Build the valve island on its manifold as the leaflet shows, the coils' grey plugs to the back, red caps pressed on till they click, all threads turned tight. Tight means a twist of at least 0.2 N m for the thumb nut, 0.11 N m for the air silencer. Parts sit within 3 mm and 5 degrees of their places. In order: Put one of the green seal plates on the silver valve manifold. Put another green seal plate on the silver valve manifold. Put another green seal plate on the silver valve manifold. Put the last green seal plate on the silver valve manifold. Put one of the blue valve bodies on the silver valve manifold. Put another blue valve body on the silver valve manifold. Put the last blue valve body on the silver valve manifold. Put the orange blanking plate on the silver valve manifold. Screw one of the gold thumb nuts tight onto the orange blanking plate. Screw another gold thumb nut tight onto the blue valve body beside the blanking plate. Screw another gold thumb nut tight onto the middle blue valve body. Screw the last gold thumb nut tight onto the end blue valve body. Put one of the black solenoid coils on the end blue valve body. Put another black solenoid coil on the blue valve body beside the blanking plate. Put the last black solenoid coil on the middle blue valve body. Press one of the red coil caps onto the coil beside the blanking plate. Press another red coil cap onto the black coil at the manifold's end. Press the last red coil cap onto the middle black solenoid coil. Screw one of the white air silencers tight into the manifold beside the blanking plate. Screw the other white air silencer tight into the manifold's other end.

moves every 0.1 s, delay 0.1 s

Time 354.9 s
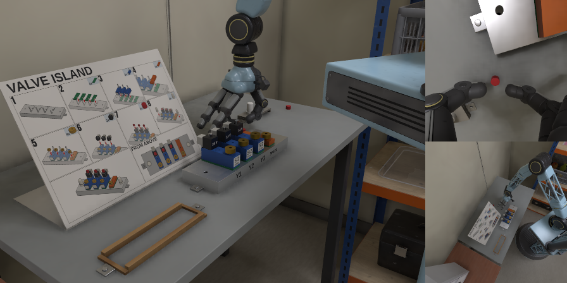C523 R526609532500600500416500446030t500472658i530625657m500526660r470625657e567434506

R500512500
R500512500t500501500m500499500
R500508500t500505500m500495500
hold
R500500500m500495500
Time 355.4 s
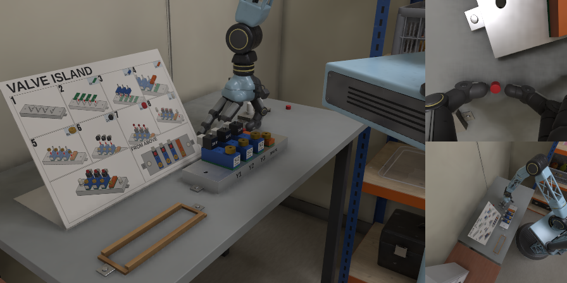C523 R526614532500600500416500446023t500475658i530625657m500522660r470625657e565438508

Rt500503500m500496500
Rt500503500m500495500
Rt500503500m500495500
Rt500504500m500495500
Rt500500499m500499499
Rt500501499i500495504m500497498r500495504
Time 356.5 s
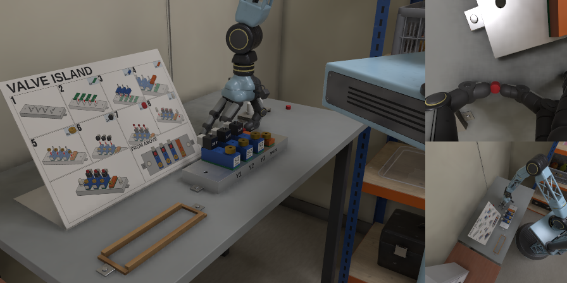C523 R526614532500600500416500446014t500479658i530617663m500516660r470617663e565438508

Ri500492505r500492505
Ri500492505r500492505
R501502500501500499500
Ri500493505r500494504
hold
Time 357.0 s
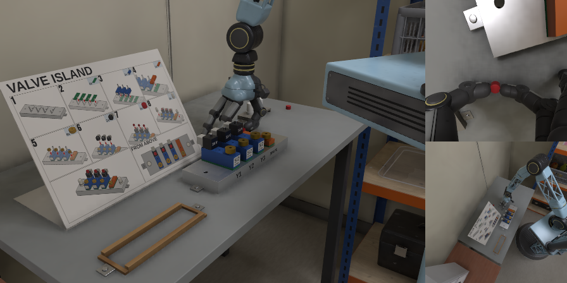C523 R525613532499600499416498446013t500479658i530613666m500516660r470612667e566438509

R502498500
R502491498501502498500r500494504
R500483491501509498500
R497478482501519499500
R495476475500527499500
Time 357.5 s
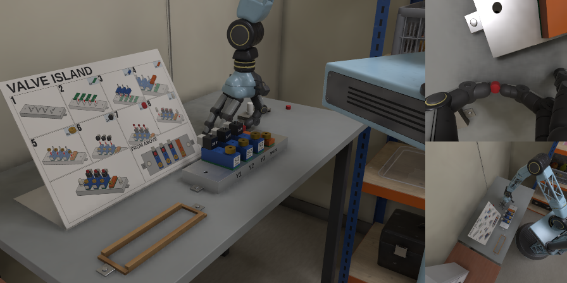C523 R526609530499600500412499453013t500479658i530607671m500516660r470606671e565432503

R494477470500531499500
R494477468499532499500
R494478467499532499500
R494478467499532499500
R494479467500533499500
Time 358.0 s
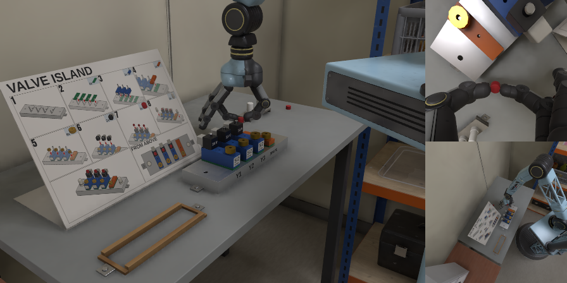C523 R523597515500600500400500505013t500479658i530606671m500516660r470606671e559421485

R494479466500533499500
R494479466500532500500
R494480467500531500500
R494483468499529499500
R495490473499524499500
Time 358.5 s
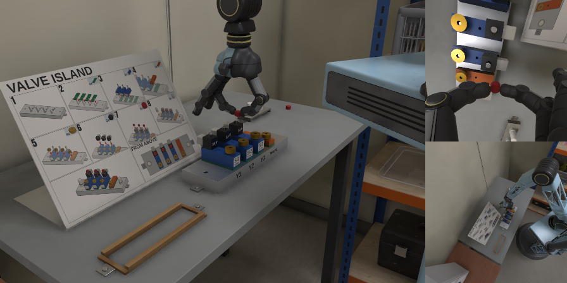C523 R520587498501600500419500558013t500479658i530606671m500516660r470605671e556412465

R497500482499516500500
R499505491500508500500
hold
R500501499
hold
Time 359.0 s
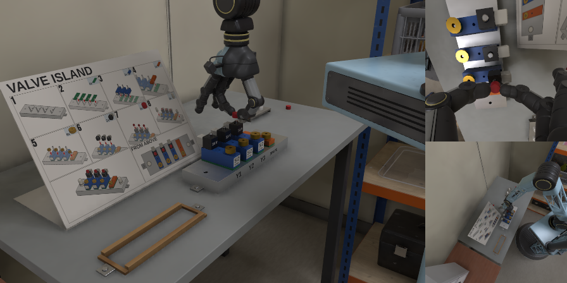C523 R519587492501600500432501573013t500479658i530606671m500516660r470605671e554411461

hold
hold
hold
R500500499
R499500499
hold
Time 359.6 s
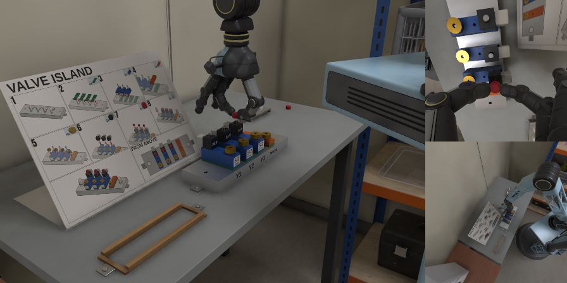C523 R519587491501600499432501573013t500479658i530606671m500516660r470605671e554411461

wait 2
R501500500
R502501501499501500500
R502503501
R502504501
R501505500
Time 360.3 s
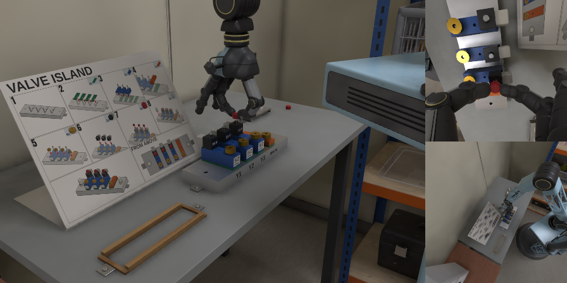C523 R519588491501600499432502574013t500479658i530606671m500516660r470605671e553412462

R500505500
R500506501
R500506501
R500505500
R500502500
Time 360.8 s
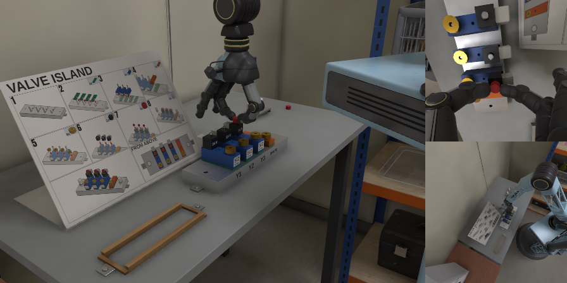C523 R519590492501600499432502574013t500479658i530606671m500516660r470605671e552414464

hold
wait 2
R500501500t500507497i500501499m500489495r500502499
R500502500t500513493m500480488r500501499
R500504500t500518489i500498501m500472481r500497501
R500505500i500494503r500494503
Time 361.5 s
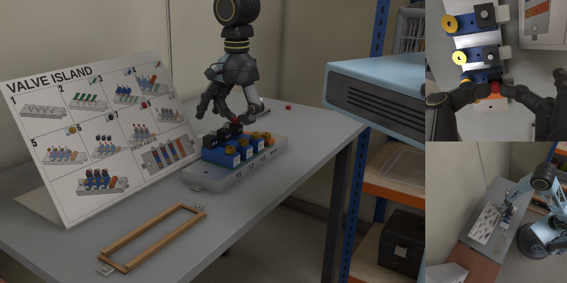C523 R519591492501600499432502574011t500481656i530606670m500515659r470605671e552414464

R500506500t500518490i500493504m500472482r500492504
R500507500t500517492i500493504
Ri500494503r500494503
Rt500513494i500497501m500478488r500497501
R500503500t500505498i500501499m500492497r500501500
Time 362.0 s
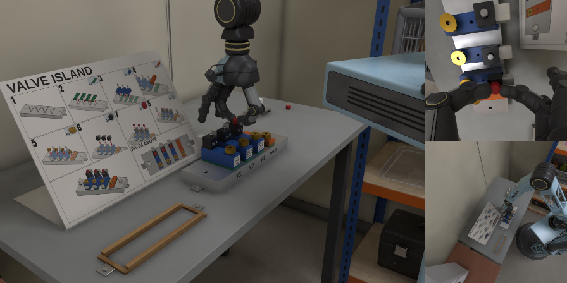C523 R519592492501600499432502574010t500481656i530597675m500515658r470596675e551415465

R500500500t500499500i500504498m500499501r500503498
R500497500m500500501
R500496500
R500497499t500500499m500500499r500501500
Rt500498500m500502499
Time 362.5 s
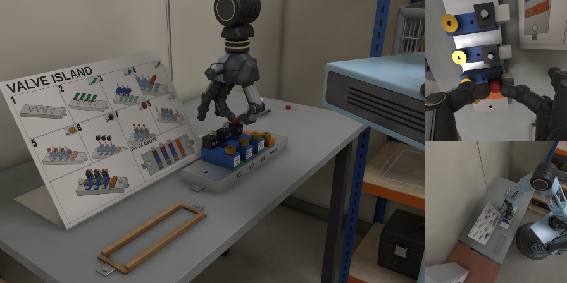C523 R519590492501600499432502574014t500479656i530600674m500517660r470599673e552414464

R500499500t500494501i500508495m500507499r500508496
Ri500515491m500508499r500514492
Rt500497501i500516490m500505500r500516490
R500500500i500514490m500502501r500514490
R500498500i500510492m500500501r500511491
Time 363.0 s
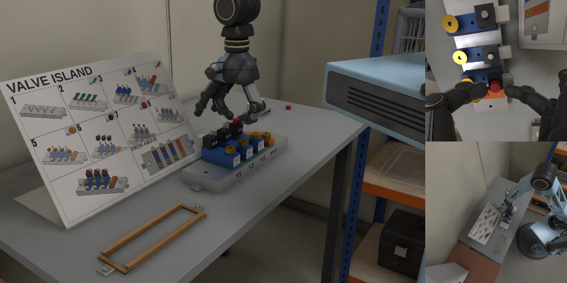C523 R519590492501600499432502574026t500474657i530617663m500524659r470616664e552414464

R500490501t500500501i500507494r500508494
R499483504t500498501m500501501r500505496
R496484519500501500500i500502498m500502500
R492493536500503500500
R488506550500505500500i500501499m500501500r500504497e491516522
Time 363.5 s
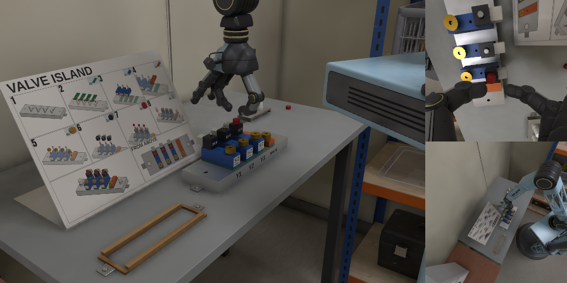C523 R518585499501600499434502575029t500473658i530624657m500525660r470621660e555412464

R487516553500505500500
R487520552501504501500r500503497
R488521553501505501500
R489520553501505501500
R486520552501505501500
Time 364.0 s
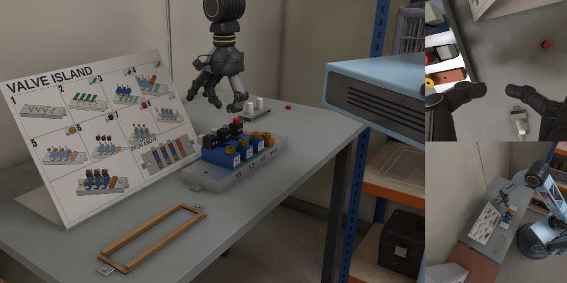C523 R511594525501600499440502580030t500472658i530624657m500526660r470625657e549425480

R478520546501505501500
R469518536502504501500
R457512514502503501500
R449506494
R447502481
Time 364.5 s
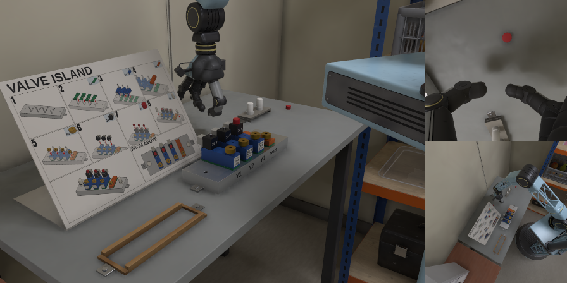C523 R494601538500600499446501584030t500472658i530624657m500526660r470625657e539439486

R452503480
R467508485
R481512491
R493510496
hold
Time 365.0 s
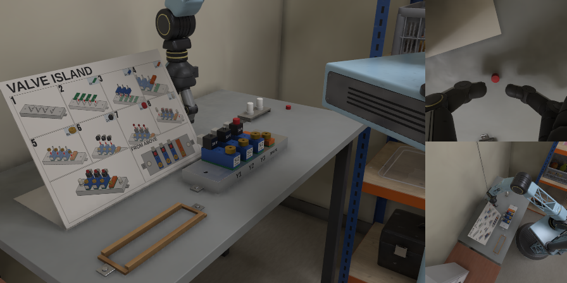C523 R479606532500600500445500584030t500472658i530624657m500526660r470625657e530445481

hold
hold
hold
R502506501
R503512501499501500500
R503516501
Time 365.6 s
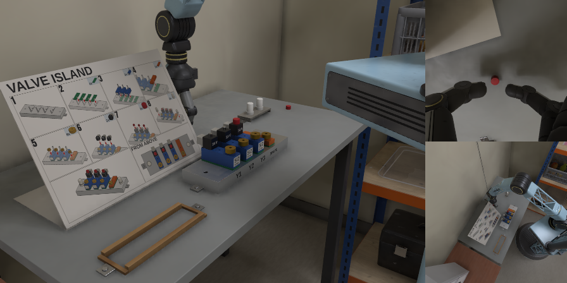C523 R480607532500600500445500584030t500472658i530624657m500526660r470625657e530446482

R502515500
R501512499
R500511500t500502500m500498500
R500508500t500505500m500495500
R500504500t500505500
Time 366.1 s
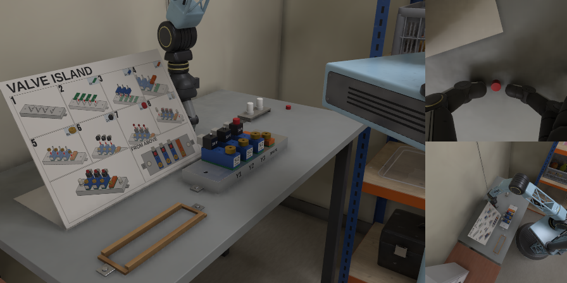C523 R480614532500600500446500584028t500473658i530624657m500525660r470625657e528450484

Rt500504500m500496500
R500500500t500500499i500500501m500498499r500499501
Rt500501499i500495504m500496499r500494505
Rt500501500i500501500m500497500r500501500
Rt500504501i500501499m500496501
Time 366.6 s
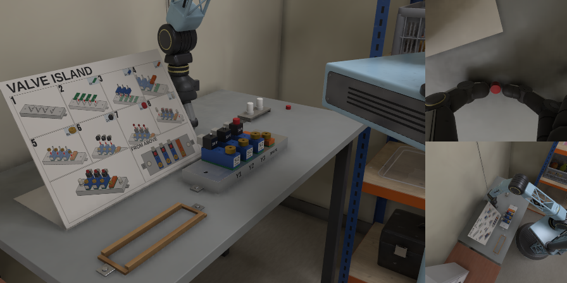C523 R480614532500600500446500584019t500477657i530622659m500519659r470622659e528451484

Rm500496501
Rt500501500m500495500
Rt500500499i500499501m500498499r500499501
Rt500502498i500494505m500497497r500494505
Ri500493506r500493506
Rt500504499i500492506m500496498r500492506
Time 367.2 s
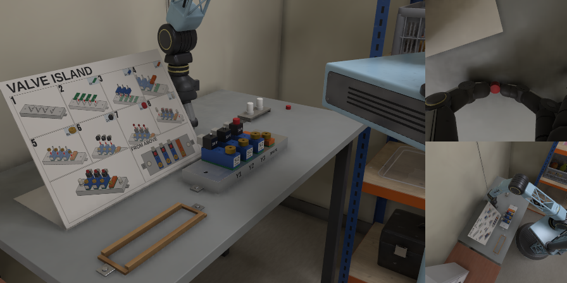C523 R480614532500600500446500584014t500479658i530621660m500516660r470621660e528451484

Ri500492506r500492506
Rt500503499i500492506r500492506
Ri500492505r500492505
Ri500492505r500492505
Ri500492505r500492505
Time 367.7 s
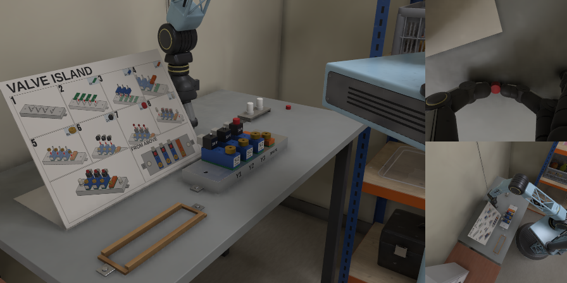C523 R480614532499600500446499584013t500479658i530613666m500516660r470613665e528450484

hold
R501496499499500499500
R502486499
R506472502i500495503r500495503
R515458507
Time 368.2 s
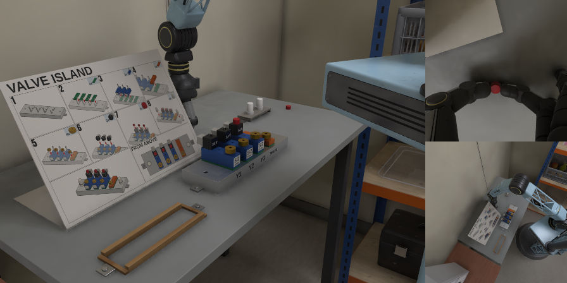C523 R480610532500600501446499584013t500479658i530607670m500516660r470607669e530446482

R531457515
R548468523
R561484529499495499500
R565494531500487499500e537485525
R565498523500478499500e540486525
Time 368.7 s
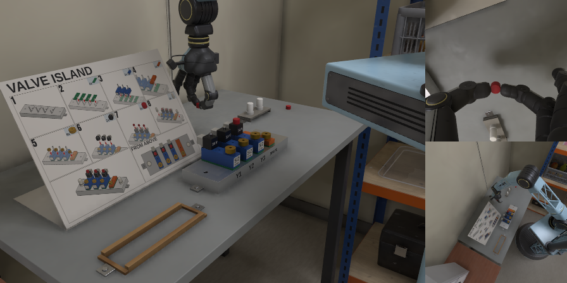C523 R501595542500600500442500582013t500479658i530605671m500516660r470606670e547433488

R564497510500473500500e543483521
R553493487499470500500
R532489458500469499500
R512487437500469499500
R503486428500469499500
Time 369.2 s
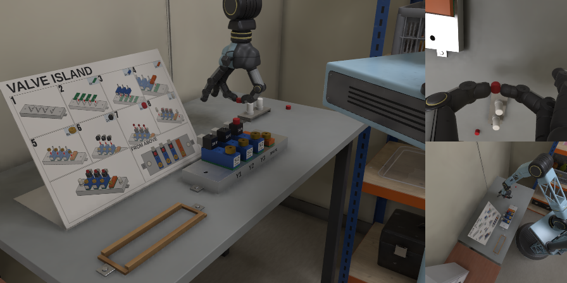C523 R525592536499600500410499544013t500479658i530605671m500516660r470606670e563421489

R504486429500469499500
R504487428500469499500
R503487428499469499500
R503487428499469499500
R502486430499470500500
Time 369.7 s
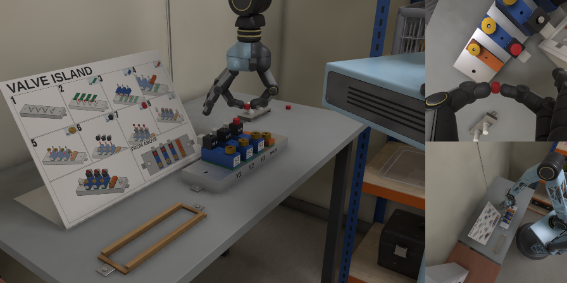C523 R527585500500600501400500492013t500479658i530605671m500516660r470606670e567409472

R499486429499470500500
R485488438499473499500
R463492454499478499500
R445499473499486500500
R441507488
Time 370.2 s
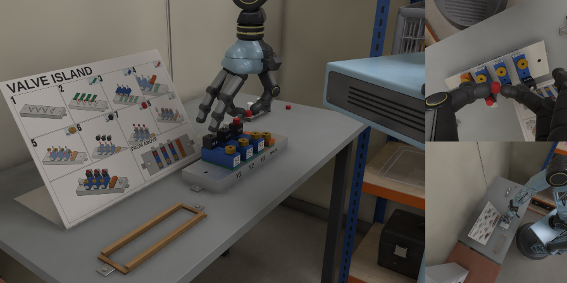C523 R519579471500600501415500448013t500479658i530605671m500516660r470606670e563405459

R454515497
R473520500
R490518501
R498509501
hold
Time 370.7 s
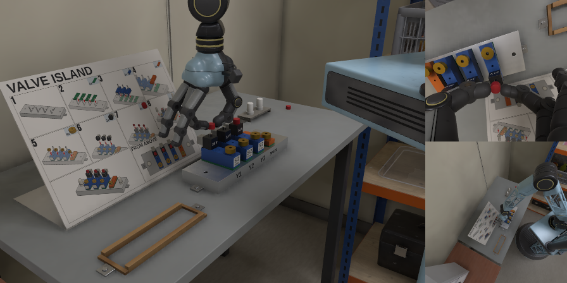C523 R503587469500600500416500446013t500479658i530605671m500516660r470606670e552413462

hold
hold
R500501501
R499502501500500499500
R498504501
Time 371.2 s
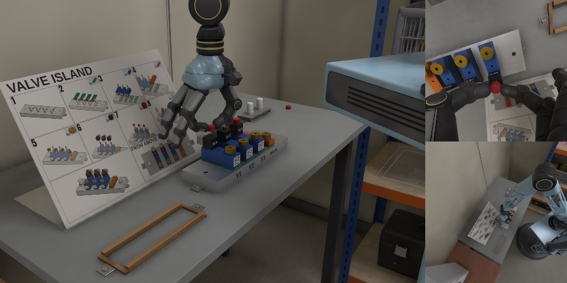C523 R503587470500600500416500446013t500479658i530605671m500516660r470606670e552413462

R499505500
R500506500
R500506500
R500506500
R500504500
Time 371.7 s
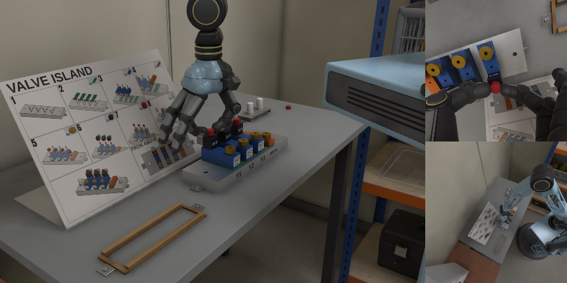C523 R502590470501600500416500446013t500479658i530605671m500516660r470606670e549415463

hold
hold
R500501500t500504498i500501499m500493497r500501500
R500502500t500510495i500502499m500484492r500502499
R500504500t500516491i500500501m500475485r500499501
R500505500t500518489i500495503m500472481r500494503
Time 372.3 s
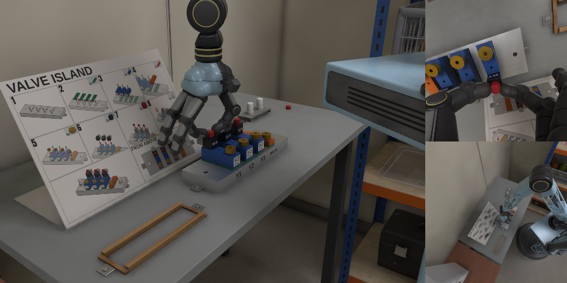C523 R502591470501600500416500446011t500480657i530607670m500515659r470607670e548416463

R500506500t500518490i500492504m500472482r500492504
R501506500i500494503r500492504
R501506500i500494503r500494503
Rt500513494i500497502m500478488r500497502
R500503500t500504498i500501500m500491497r500501499
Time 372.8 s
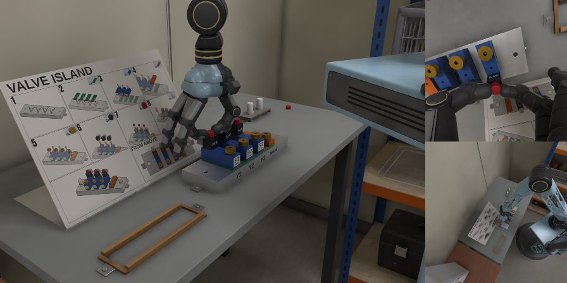C523 R502592470500600500416500446010t500482655i530598675m500515658r470597675e548416463

R500500499t500499500i500503498m500499500r500503498
R500497499m500500501r500503498
R501496500t500500499
R501497500t500500499m500500499
Rt500498500m500502499
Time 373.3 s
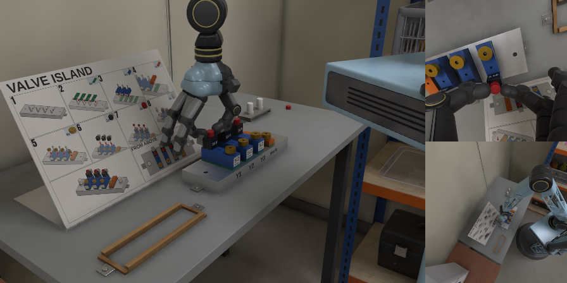C523 R502591470501600500416500446014t500479656i530600673m500517660r470600673e549415463

Rt500494501i500508496m500506499r500509496
Rt500493502i500516491m500507500r500513492
Rt500495502i500518488m500505501r500515490
Rt500499501i500514490m500502501r500514490
R500498500t500505501i500510491m500497501r500513490
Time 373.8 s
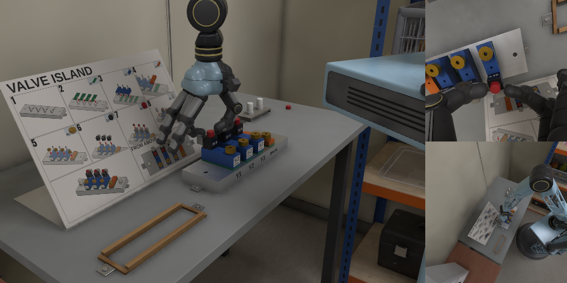C523 R502590470501600500416500446027t500473657i530616664m500524659r470614665e549415463

R500495500t500505499i500505495m500498499r500508494
R500494500t500509497i500499501m500490495r500499501
Rt500502500i500504497m500498500r500502499
Rt500502501m500497502
Rt500501502m500498503
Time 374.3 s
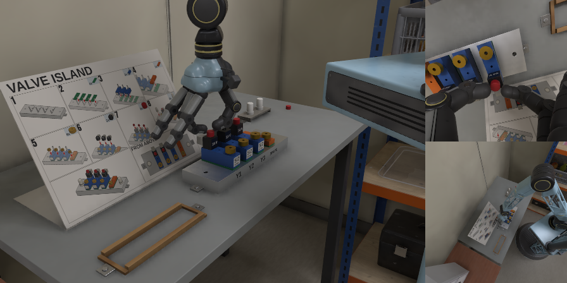C523 R502589470501600500416500446015t500480656i530621660m500518658r470623658e550414462

Rt500503501m500496501
Rt500504500m500495500
Rt500505500m500495500
Rt500503498i500502498m500494497
Rt500510494i500499501m500483490r500496503
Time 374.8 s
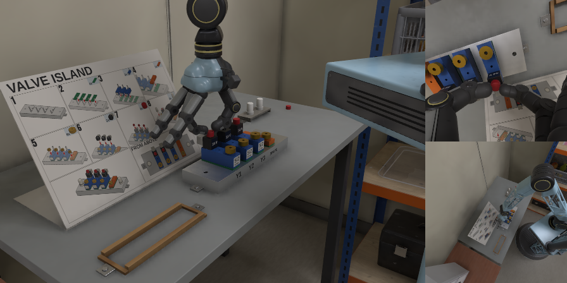C523 R502589470501600500416500446010t500481659i530622659m500515661r470625657e550414462

Rt500516489i500495504m500474481r500493506
R500501500t500518487i500492507m500472479r500493506
R500503500t500520487i500491507m500470479r500492506
R500505500i500492506r500492506
R500507500i500492505r500492506
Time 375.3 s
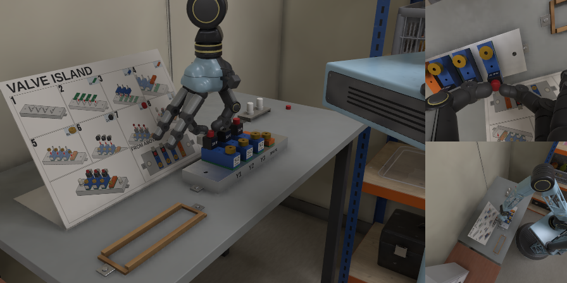C523 R502589470501600500416500446010t500482658i530614666m500515660r470615665e550414462

R500508500r500492505
Ri500495503r500492505
R499505500t500510494i500500501m500483491r500498501
R499502500t500500501i500503498m500499500r500505497
R500501500t500499500i500503498m500500501
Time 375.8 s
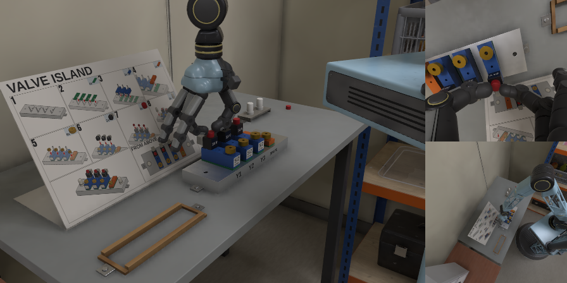C523 R502589470501600500416501446010t500481658i530607671m500515660r470606671e550414462

R500501500t500499500m500501500
Rt500499500m500502500
Rt500498500
Rt500494500i500501499m500506500r500502499
Rt500491500i500508494m500508500r500507494
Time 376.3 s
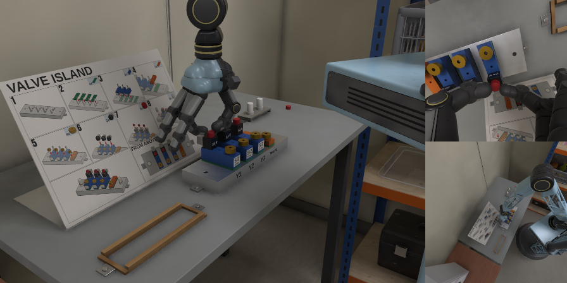C523 R502589470501600500416500446013t500480658i530609669m500516660r470611668e550415462

Rt500494500i500512491r500509492
Rt500498500i500512491r500505496
R500499500i500508493m500501500
R501492501i500504496r500505496
R502483504i500502498r500505496
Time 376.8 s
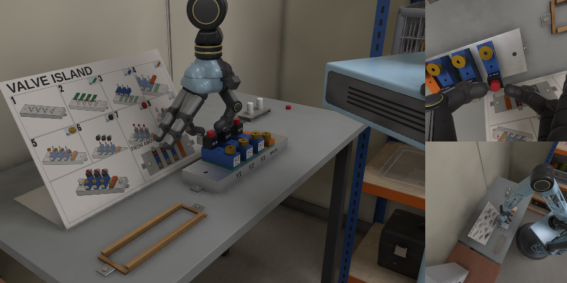C523 R502589470501600500416500446026t500474658i530622660m500524660r470618663e551414462

R510478516500498500500t500498500i500503497m500502500r500505495
R519481532500496500500i500503497r500505495
R526489545500494500500i500505496r500505496
R529496550500494500500i500503497
R530501551500494500500
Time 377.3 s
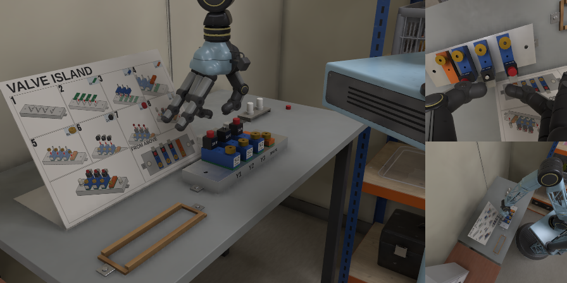C523 R510581483500600500419500441030t500472658i530620661m500525660r470622659e564409470

R530503551500494500500i500505496r500501499
R530504551500494500500i500505496e521505527
R530504551500494499500
R529504551500494499500i500503497
R530504552501494500500
